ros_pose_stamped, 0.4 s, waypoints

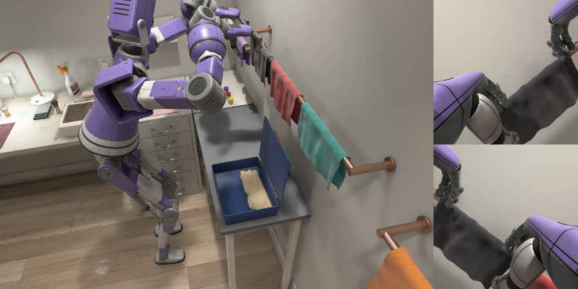R 492 -76 1264, 36 6 -93, 92 15 36, 45, tips 15 17 125, 21 76 126, 4 76 125, -13 76 121. L 491 88 1262, 36 -5 -93, -92 15 -36, 43, tips 15 -18 124, 21 -76 126, 4 -76 125, -13 -77 122. Base. Camera 232 -1137 1757, 8 75 -65, 99 -16 -6
right_pose: {position: {x: 0.4920, y: -0.0762, z: 1.2642}, orientation: {x: 0.636, y: 0.749, z: 0.139, w: 0.119}}
right_gripper: {position: 0.0446}
right_thumb: {thumb_x: 0.0146, thumb_y: 0.0169, thumb_z: 0.1246}
right_index: {index_x: 0.0207, index_y: 0.0764, index_z: 0.1258}
right_middle: {middle_x: 0.0042, middle_y: 0.0764, middle_z: 0.1250}
right_ring: {ring_x: -0.0128, ring_y: 0.0764, ring_z: 0.1214}
left_pose: {position: {x: 0.4912, y: 0.0882, z: 1.2620}, orientation: {x: -0.638, y: 0.748, z: -0.138, w: 0.120}}
left_gripper: {position: 0.0435}
left_thumb: {thumb_x: 0.0146, thumb_y: -0.0178, thumb_z: 0.1240}
left_index: {index_x: 0.0212, index_y: -0.0762, index_z: 0.1255}
left_middle: {middle_x: 0.0036, middle_y: -0.0763, middle_z: 0.1252}
left_ring: {ring_x: -0.0126, ring_y: -0.0770, ring_z: 0.1217}
base: {forward: 0.0000, left: 0.0000, turn_left: 0.000}

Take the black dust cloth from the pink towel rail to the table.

right_pose: {position: {x: 0.5436, y: -0.0756, z: 1.2944}, orientation: {x: 0.640, y: 0.755, z: 0.106, w: 0.091}}
right_thumb: {thumb_x: 0.0148, thumb_y: 0.0177, thumb_z: 0.1248}
right_index: {index_x: 0.0207, index_y: 0.0766, index_z: 0.1258}
right_middle: {middle_x: 0.0035, middle_y: 0.0760, middle_z: 0.1257}
right_ring: {ring_x: -0.0127, ring_y: 0.0762, ring_z: 0.1214}
left_pose: {position: {x: 0.5420, y: 0.0884, z: 1.2930}, orientation: {x: -0.643, y: 0.753, z: -0.106, w: 0.088}}
left_thumb: {thumb_x: 0.0147, thumb_y: -0.0177, thumb_z: 0.1240}
left_index: {index_x: 0.0212, index_y: -0.0761, index_z: 0.1255}
base: {forward: 0.0000, left: -0.0001, turn_left: 0.000}
